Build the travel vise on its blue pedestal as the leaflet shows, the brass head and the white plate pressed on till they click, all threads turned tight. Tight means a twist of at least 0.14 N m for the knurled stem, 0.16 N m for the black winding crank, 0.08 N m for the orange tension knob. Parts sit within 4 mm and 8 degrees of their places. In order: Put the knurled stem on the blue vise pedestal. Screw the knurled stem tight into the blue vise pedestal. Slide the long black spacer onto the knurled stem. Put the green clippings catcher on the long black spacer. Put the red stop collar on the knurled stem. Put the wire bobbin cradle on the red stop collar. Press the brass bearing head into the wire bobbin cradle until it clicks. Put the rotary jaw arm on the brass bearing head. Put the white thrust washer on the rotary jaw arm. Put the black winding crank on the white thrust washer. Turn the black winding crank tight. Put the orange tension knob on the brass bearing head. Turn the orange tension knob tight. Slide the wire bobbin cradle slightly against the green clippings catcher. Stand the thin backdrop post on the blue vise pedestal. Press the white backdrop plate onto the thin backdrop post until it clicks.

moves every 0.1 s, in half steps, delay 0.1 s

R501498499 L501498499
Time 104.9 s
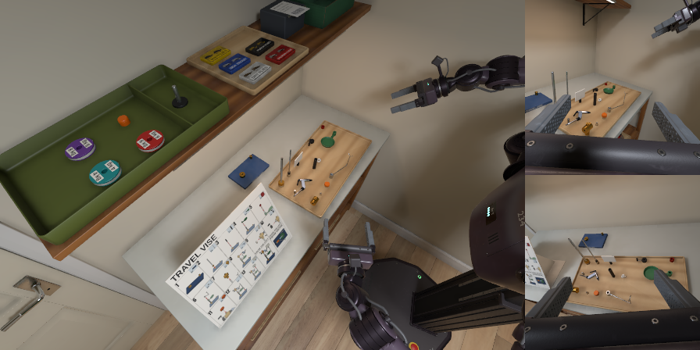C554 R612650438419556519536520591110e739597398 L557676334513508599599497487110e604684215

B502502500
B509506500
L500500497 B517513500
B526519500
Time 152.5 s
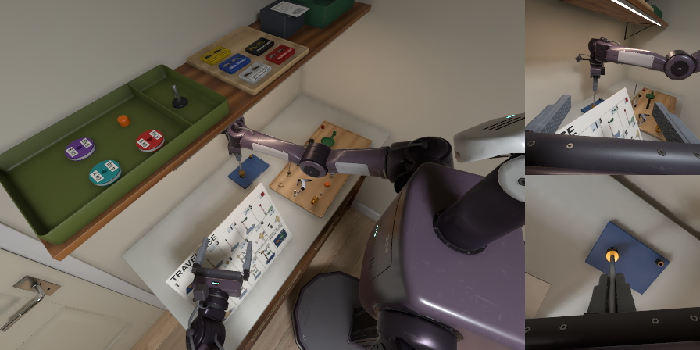C554 R466708426501600500514500599009e538655379 L471659314513508599599497488110e519667195

R501498503502544501500
R501498503502514501500
hold
hold
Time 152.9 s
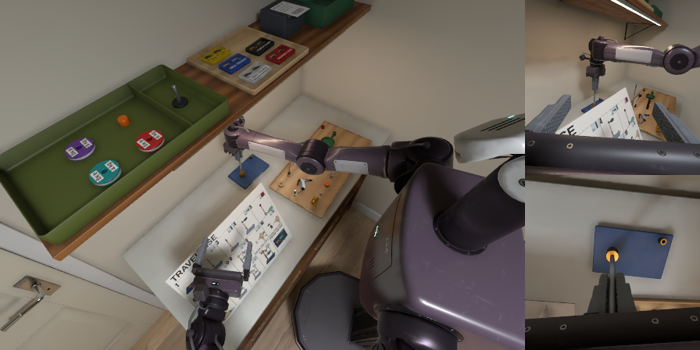C554 R466708426501600500549500587009e535651378 L471659314512508599599497488110e519667195

hold
R505498498500494500500
R506498496500474500500
R507498499499450502500
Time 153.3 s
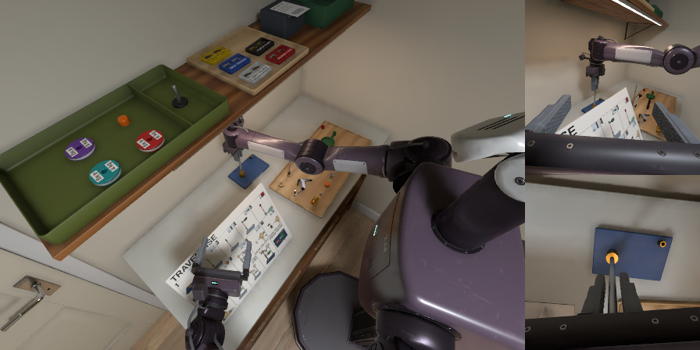C554 R465708427501600500547499588019e535651378 L470659314512508599599497488110e519667195

R506498500499426502500e517526507
R506498500500410500500
R504498500500404500500
R504498500500404500500
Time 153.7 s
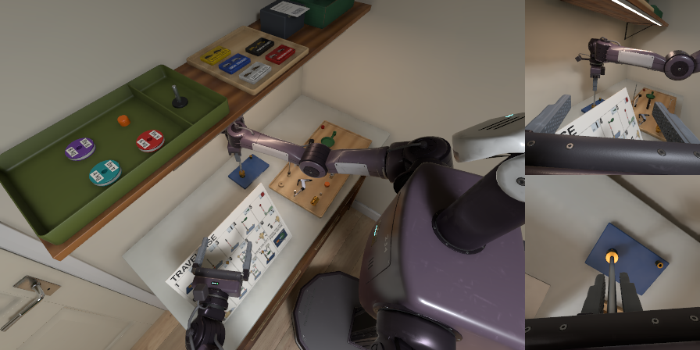C554 R466708426501600500495500600019e539657379 L471659314513508599599497488110e519667195

R504498500500404500500
R504498500499404502500
R504498500499404502500
R504500500500404500500
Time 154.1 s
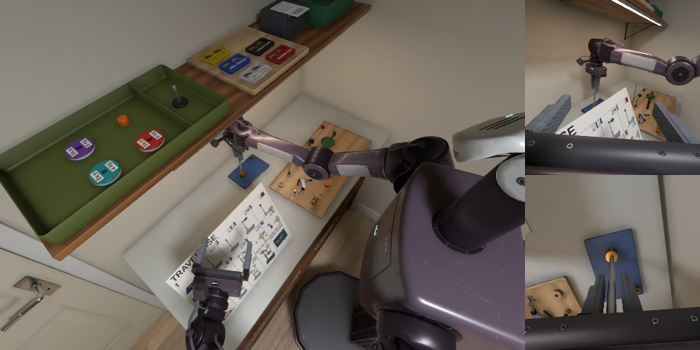C554 R466708426500600501428500569019e542661379 L471659314513508599599497488110e519667195

R503498499500406500500
R503498499500418500500
R503498499500452500500
hold
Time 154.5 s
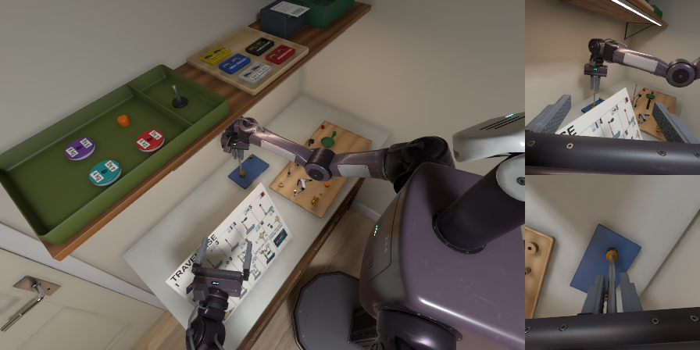C554 R466708426500600501400500506019e544663380 L471659314513508599599497488110e519667195

R504498500499498502500
hold
R503500499
hold
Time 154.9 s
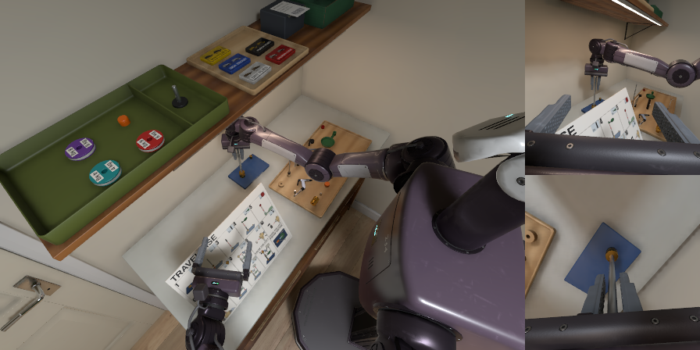C554 R466708426499600501400499499019e544664380 L471659314513508599599497488110e519667195

hold
R504498500499502497500
R506498500499502497481
hold
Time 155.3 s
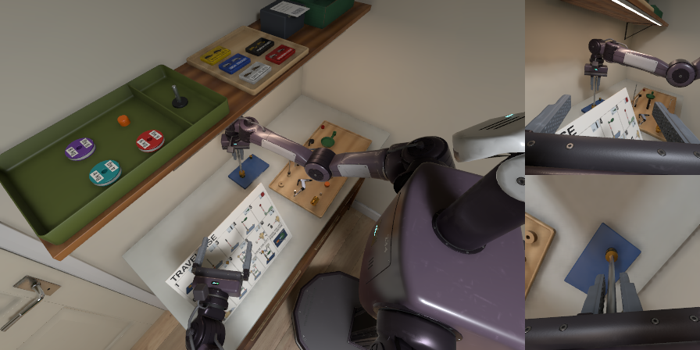C554 R466708426500600500400500500019e544663380 L471659314513508599599497488110e519667195

hold
hold
hold
hold
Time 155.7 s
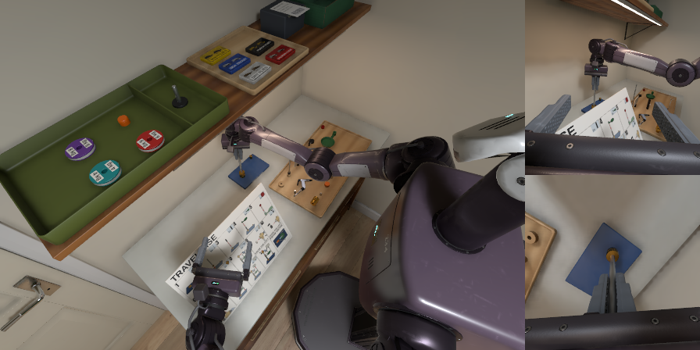C554 R466708426500600500400500500009e544663380 L471659314513508599599497488110e519667195

R503498499500504500500
R503498499500524500500
R503498499500550500500
R503498499500574500500
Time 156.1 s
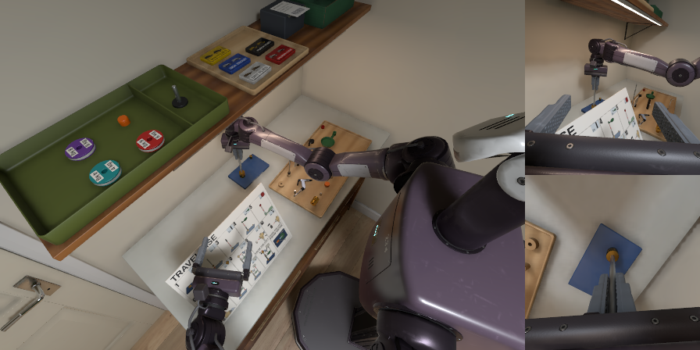C554 R466708426500600500401500513009e544663380 L471659314513508599599497488110e519667195

R502498501500590500500
R502498501500596500500
R502498501500598500500
R502498501499598502500e486480498
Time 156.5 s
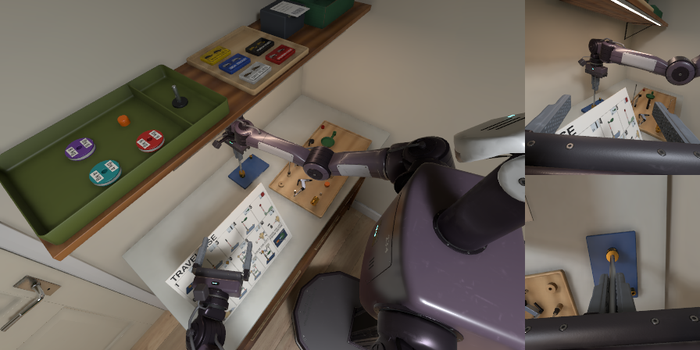C554 R466708426500600500432500573009e542661379 L471659314513508599599497488110e519667195

R500498500499598502500
R500498500499598502500
R501498503499598502500
R501498503499594502500e480466496
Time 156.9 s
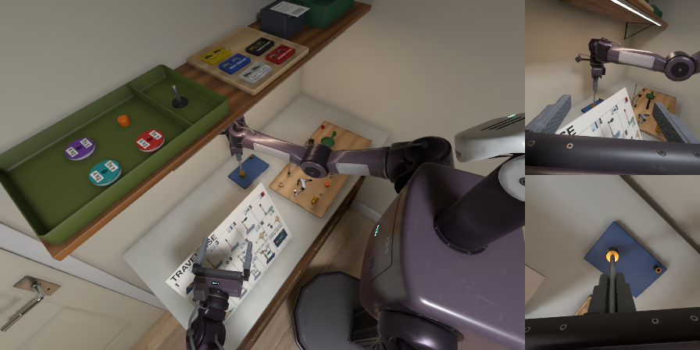C554 R466708426500600500501500600009e539657379 L471659314513508599599497488110e519667195

R501498503499584502510
R501498503499550502500
R501498503499516502500
hold
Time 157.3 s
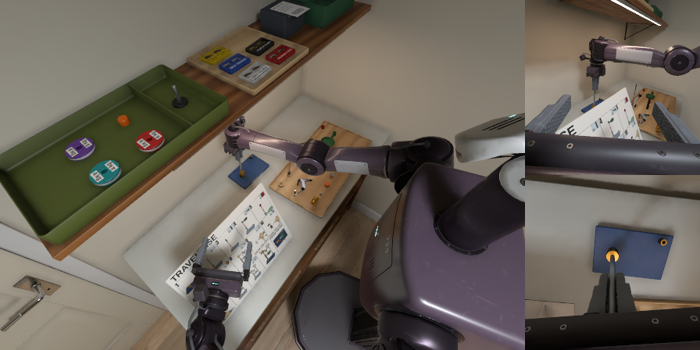C554 R466708426500600500548500588009e536652378 L471659314513508599599497488110e519667195

hold
hold
R505498498500496500500
R507496499500472500500
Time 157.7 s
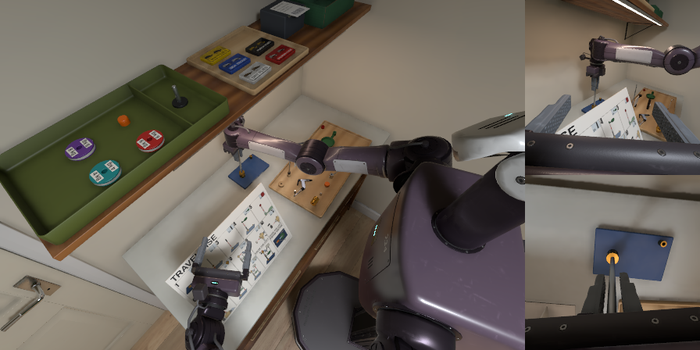C554 R465709427500600500548500588019e536651378 L470659315513508599599497488110e519667195

R507496499500446500500
R506498500500420500500
R504500500499402502500
R504498500499396502500
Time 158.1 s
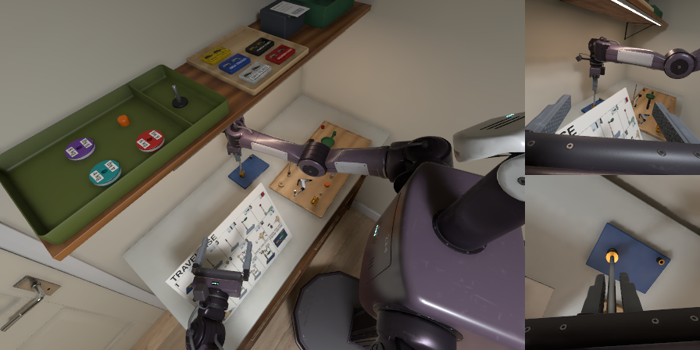C554 R466708427500600500502500600019e538655379 L471659314512508599599497488110e519667195

R504498500500396500500
R504498500500396500500
R504498500500396500500
R504500500499396502500
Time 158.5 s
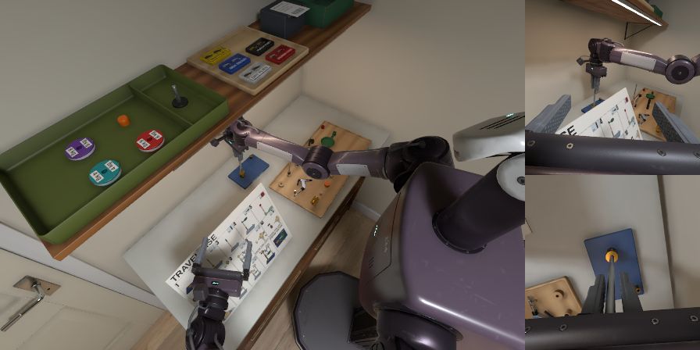C554 R466708427501600500428501570019e541660379 L471659314513508599599497488110e519667195

R504498500499396502500
R504498500500402500500
R503498499500412500500
R503500499500446500500
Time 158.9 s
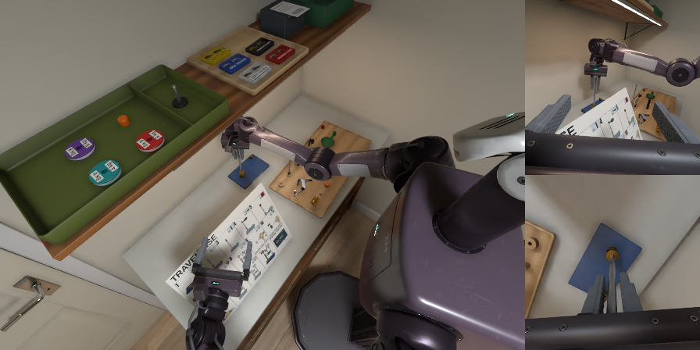C554 R466708427501600500400501499019e543662380 L471659314513508599599497488110e519667195

hold
hold
hold
R504498500500500500481
hold
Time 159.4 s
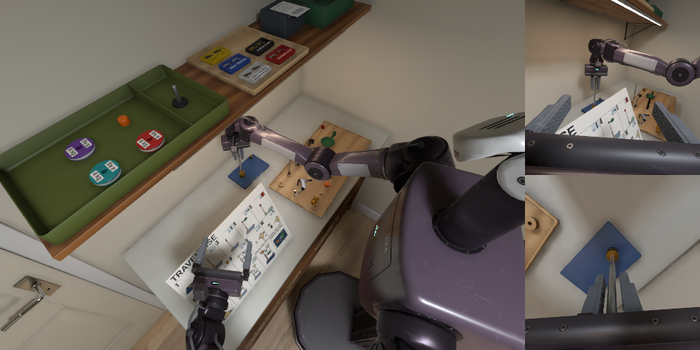C554 R466708427501600500401501484019e544662380 L471659314513508599599497488110e519667195

hold
hold
hold
hold
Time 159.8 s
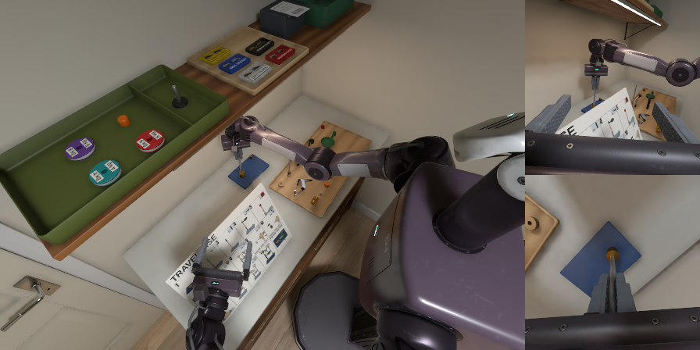C554 R466708427500600500401500484009e544663380 L471659314513508599599497488110e519667195

R503498499498512499500
R503498499500534500500
R503498499500558500500
R503498499498576499500
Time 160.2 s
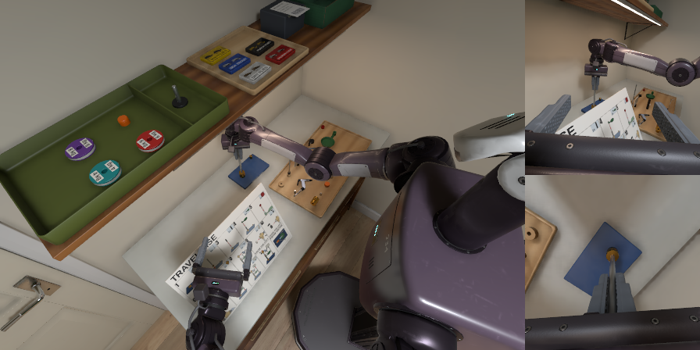C554 R466708427500600500400500502009e544663380 L471659314513508599599497488110e519667195

R503498499500586500500
R503498499500590500500
R503498499499590502500e489488500
R503498499499588502500
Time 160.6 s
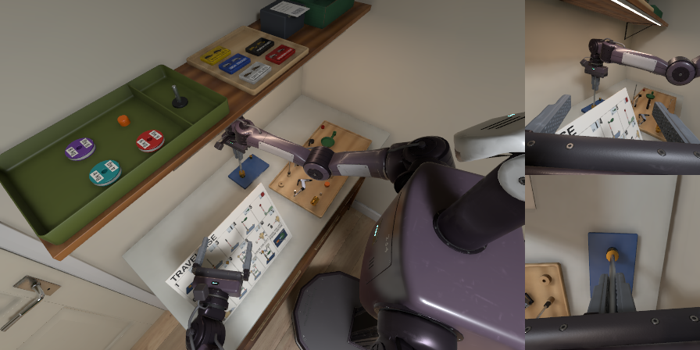C554 R466708427500600500422500563009e542661379 L471659314513508599599497488110e519667195

R500498500499588502500
R500498500499590502500
R500498500499590502500
R500498500499590502500e482474497
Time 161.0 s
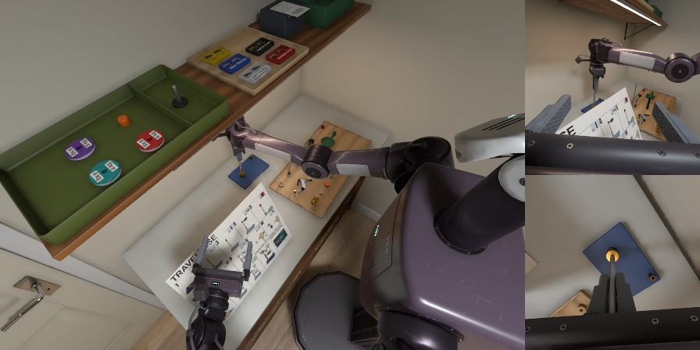C554 R466708426501600500479500598009e540658379 L471659314513508599599497488110e519667195

R499498502499588502500
R501498503499584502500
R501498503499562502510
R501498503499530502500
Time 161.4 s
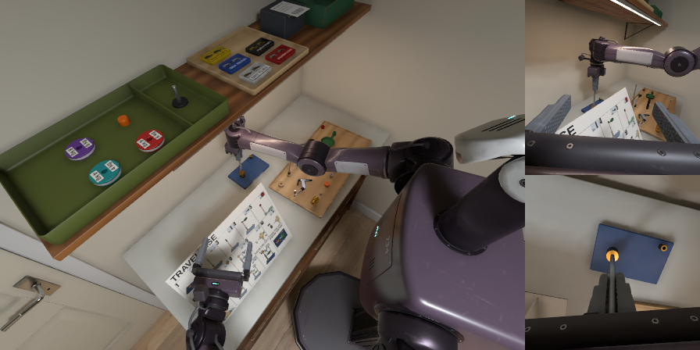C554 R466708426500600500542500591009e536653378 L471659314512508599599497488110e519667195

hold
hold
hold
hold
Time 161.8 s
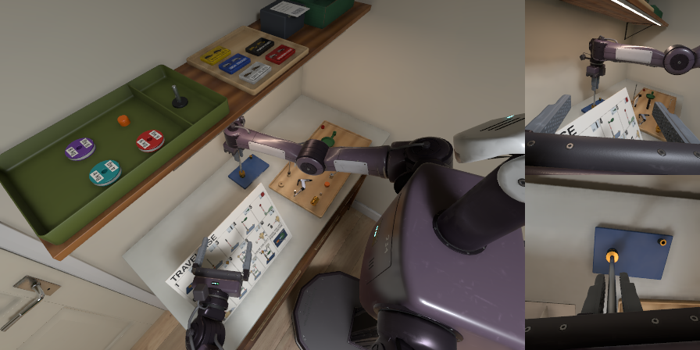C554 R466708427500600500549500587019e535651378 L470659314512508599599497488110e519667195

R505498498500486500500
R507498499502462501500
R507498499501436503500
R506498500500416500500
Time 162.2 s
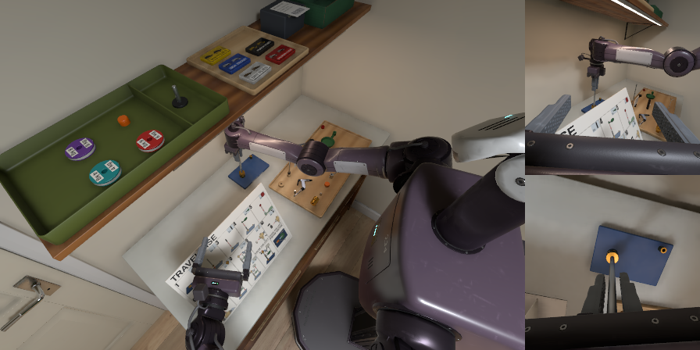C554 R466709426500600500530500595019e536653378 L471659314512508599599497488110e519667195

R504498502500406500500
R503498499500404500500
R504498500500404500500
R504498500500404500500
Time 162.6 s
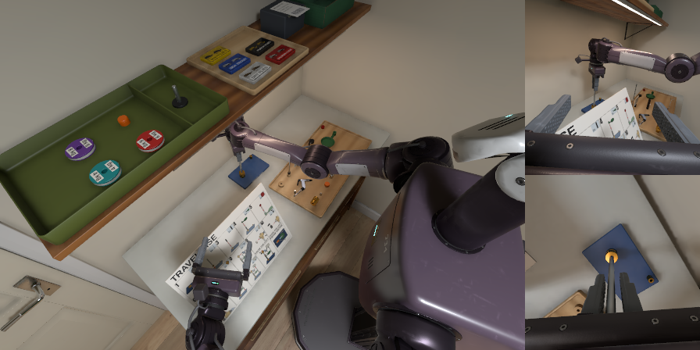C554 R466709427500600500459500591019e540658379 L471659314513508599599497488110e519667195

R504498500498404499500
R504498500498404499500
R503498499499406502500
R503500499499410502500
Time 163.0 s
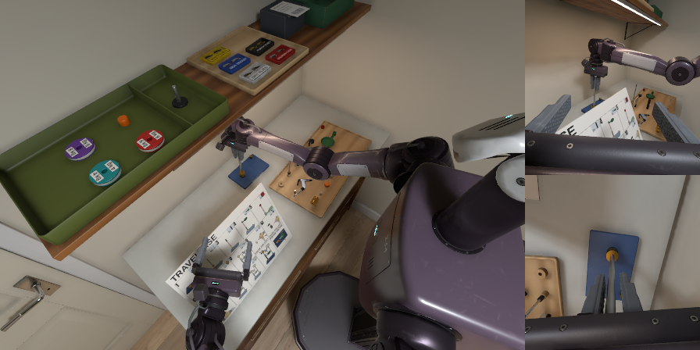C554 R466708427501600500408501539019e542661380 L471659314513508599599497488110e519667195

R504500500500432500500
R504498500500470500500
hold
R503498499
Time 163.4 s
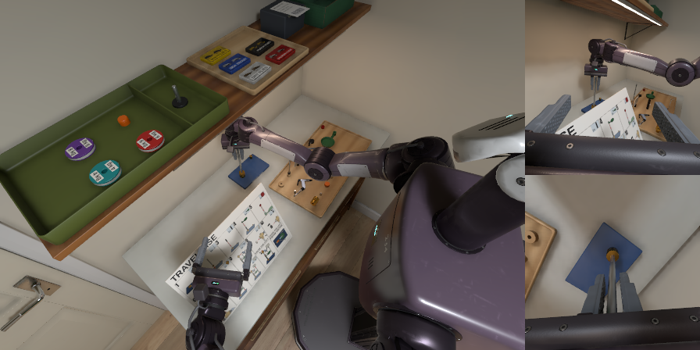C554 R466709427501600500400501499019e543663380 L471659314513508599599497488110e519667195

hold
R503498499499500502500
hold
R503498497500500500481
hold
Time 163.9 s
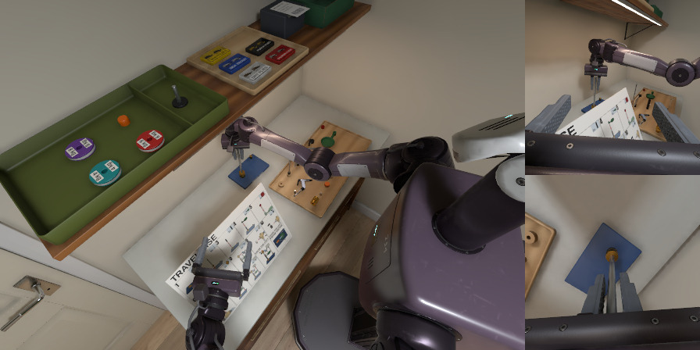C554 R466708427500600500400500500019e543663380 L471659314513508599599497488110e519667195

hold
hold
hold
R502498501
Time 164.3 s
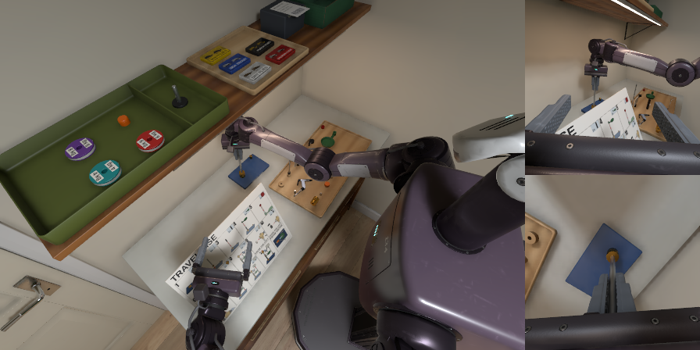C554 R466708426500600500400500500009e543663380 L471659314513508599599497488110e519667195

R502498501499514502500
R502498501499538502500
R502498501500562500500
R502498501502584501500
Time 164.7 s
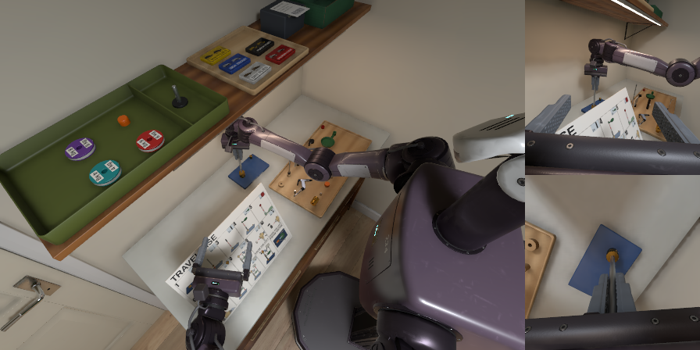C554 R466708426500600500401500513009e543663380 L471659314513508599599497488110e519667195

R502498501502594501500
R502498501500598500500e490486498
R502498501502600501500
R502498501502600501500
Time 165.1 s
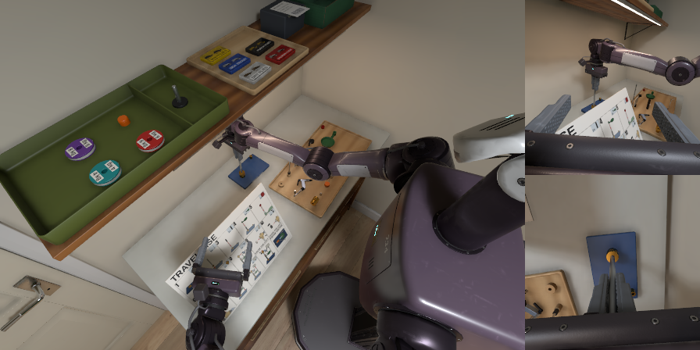C554 R466708426500600500432500573009e542661379 L471659314513508599599497488110e519667195

R502498501500598500500
R502498501500598500500
R502498501500596500500
R502498501500594500500
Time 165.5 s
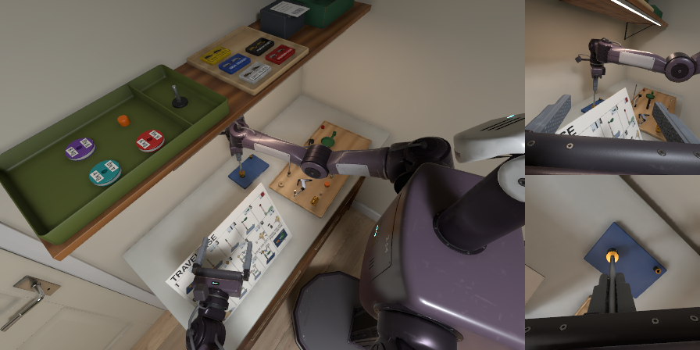C554 R466709426500600500500500600009e539657379 L471659314513508599599497488110e519667195

R502498501500570500510
R502498501500532500500
hold
hold
